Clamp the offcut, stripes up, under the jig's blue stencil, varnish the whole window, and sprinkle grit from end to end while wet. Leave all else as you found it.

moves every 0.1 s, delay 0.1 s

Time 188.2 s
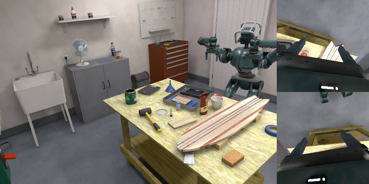C523 R691632750500600500565500424110e686591823 L737629643500600500565500424110e810587655

hold
R498499498499500501500 L498499498499500501500
R494498496498500503500 L494499495498500503500
R488497491496500506500 L488497492495500506500
R483496487493500509500 L483496487493500509500
R479495484491500512500 L479494484491501511500
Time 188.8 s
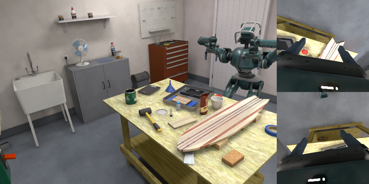C523 R687631747494600495564500424110e686590823 L734628640494600495565500424110e810587655

R477494482490500513500 L477493482490501513500
R477493481490500513500e502498501 L476493482490500513500
R478493483490500512500e502498501 L478494483490500512500
R482494486492499510500e500500501 L482495486492500510500
R488497491495500507500e500500500 L488496491495500507500
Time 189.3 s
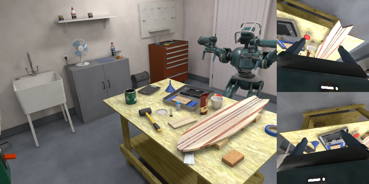C523 R675628737472593476564500424110e686590823 L722625631473593476565500424110e810588655

R493498495497500504500 L494498495497500504500
L498499498
hold
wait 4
B501500500
B506500499
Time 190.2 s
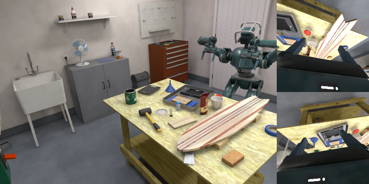C523 R673627735468591473565500424110e686590823 L720624628468591473565500424110e810588654

B515499498
R499501499 B526498496
B536497494
B545497493
B551497492
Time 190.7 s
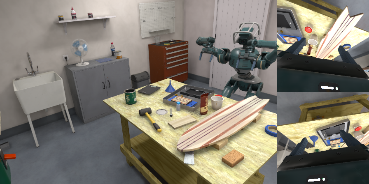C523 R664627730467590473564500423110e678590818 L710624623467591473564500423110e800588648

B558496491
B562495490
B565495490
B566496490
B566496490
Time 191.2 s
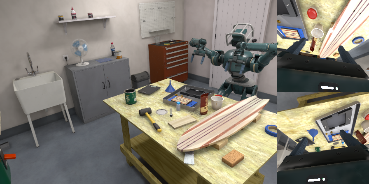C523 R636627716467591474561500421110e654590804 L678624607467591474561500421110e770588629

B564495490
B561495490
B555496491
B548497492
B541497494
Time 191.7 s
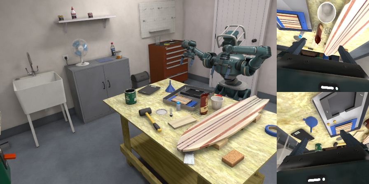C523 R606627702466591475558500419110e627590789 L644624592466591476558500418110e736588610

B531498495
B522499496
B512499498
hold
hold
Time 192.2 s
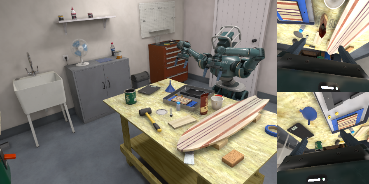C523 R592627695465591476557500418110e615590782 L628624585466591476556500417110e721588601

hold
hold
hold
hold
R497504495501499499460 L496504504501499499460
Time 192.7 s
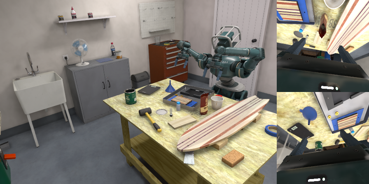C523 R593627696465591476557500418110e615590782 L629624585465591476556500417110e721588602

R493510488502498498460 L491508508502498497460
R488517480503498497460 L485514514504497495460
R484523473504497495460 L480520520506496493460
R480528466504495494460 L474525525507495492460
R477531462505494494460e485507454 L470528528507494490460
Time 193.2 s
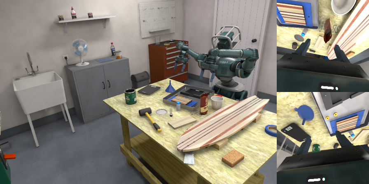C523 R587635685472594480560501420078e611591772 L621631592474595482561501421076e711589604

R476532460505494493460e487511449 L469531530507494490460
R477533460505495493460e488517448 L471533528507494491460
R477534463504496495467e490521451 L477536522505495493500
R479534465503496496500e494523453 L483540516503497496500
R480536467 L489544511502499498500
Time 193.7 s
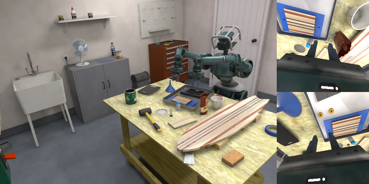C523 R575653663485598487568500427033e605599745 L605650606492599492569500428031e686599615

R482537470500499499500 L492544506
R484535474500499500500 L494541504
R485532477 L495537504
R489524483 L496526503
R493515489 L497516503
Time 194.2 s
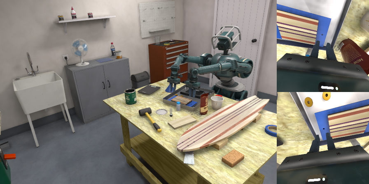C523 R567672648488599488569500428022e605614723 L601672609493600493569500428023e680610615

R496507494 L499508502
hold
hold
hold
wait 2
R501505501 L500506500e500499501
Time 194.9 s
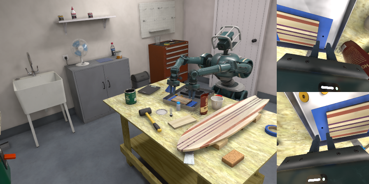C523 R565675646487598488569500428022e607618719 L601675609493599493569500428023e679612615

R501510501500500499500 L499512500
R501515501 L499518500
R501516501499501499500 L499521499
R501514501 L500519499
R501512500 L500514500500500501500
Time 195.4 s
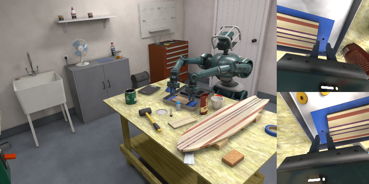C523 R566681646488599487569499427022e605620720 L601682609493599493569500428023e678615615

R501507498 L499509502
R502503497 L497503502
L498501502
hold
hold
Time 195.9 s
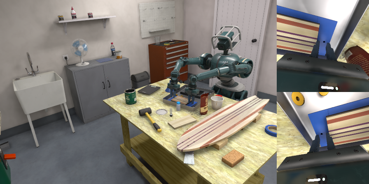C523 R566684646488599487568499427022e605622719 L600687610492599493569500428022e678617615

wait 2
R502500498 L498500502
R503500497 L498500503
R503500496 L497500504
R504501496
L497500505
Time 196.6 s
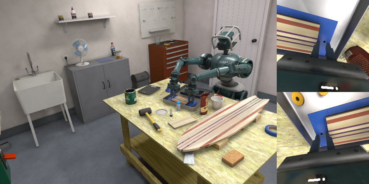C523 R566684645488599488568499427021e606622719 L600687610493599492570500428021e677617615

R504500496 L497499505
R504494496 L497493505
R504487496 L498486505
R506481497 L499481507501500501500
R509481499 L502480510
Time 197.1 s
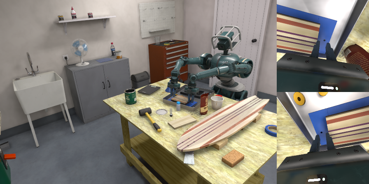C523 R567681646488599488568500427021e606620719 L600683610493599492570499428021e677616616

R517486507 L511485518
R525490515 L520491527501500501500
R532494522498498498500 L527495533501499501500
R536497526 L530498536
R538499528499498498500 L532499537
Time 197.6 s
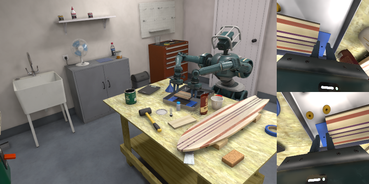C523 R576676655488599488569500428021e603612731 L610678621494599491571498430021e684607612

R539499528499498498500 L532499538502499501500
R538499528499498498500 L532498537
R538498528499498498500 L532498537501499502500
R538498528499498498500 L532499537
R537499528 L531499536
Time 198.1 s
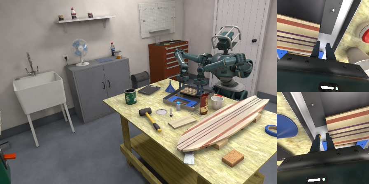C523 R594675673488599488571501429020e601606751 L628678640494599491573498431021e692597610

R536500527499498498500 L530499535502499501500
R532501524 L527500532
R523505515 L517505523
R512509505 L506508512
R506507499 L499506505
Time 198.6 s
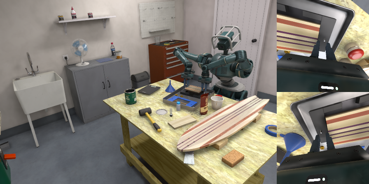C523 R607677687488599488572501431020e601605765 L642680654494599491573498432021e694592612

L497501504
L497499504
hold
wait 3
R502500497 L496499503501500502500
R502501496498499499500 L495500502
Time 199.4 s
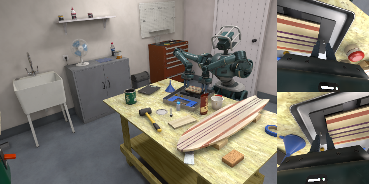C523 R607679687488599489572501431021e601606765 L642681654494599492573498432021e694593612

R502503496 L495502502
R502503496 L496503503
R502504496 L496503504
R503504497 L496503504
R503505497 L496503503
